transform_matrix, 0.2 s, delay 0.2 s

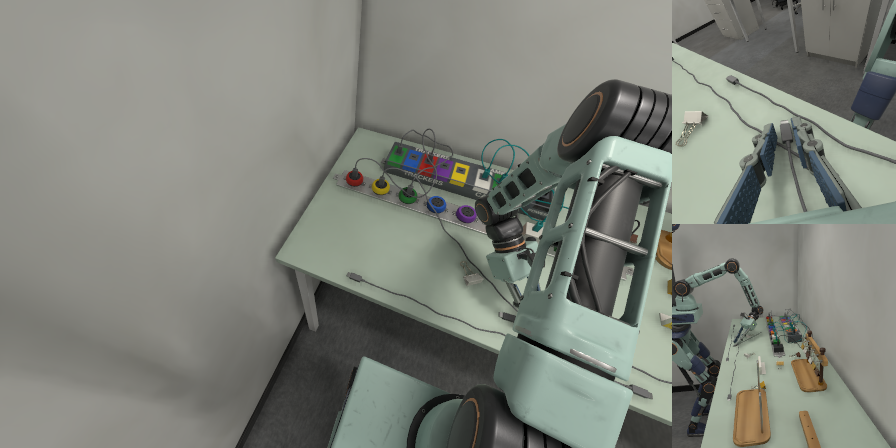R 361 -178 34, -55 -61 -57, -74 67 0, 24. Base. Camera -13 163 726, 53 22 -82, 38 -92 0
matrix: -0.381 -0.742 -0.552 0.361 -0.421 0.670 -0.611 -0.178 0.823 0.000 -0.567 0.034; gripper: 0.024
base: 0.000 0.000 0.000

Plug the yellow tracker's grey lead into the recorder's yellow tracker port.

matrix: -0.382 -0.743 -0.550 0.351 -0.422 0.669 -0.611 -0.169 0.822 -0.001 -0.569 0.032
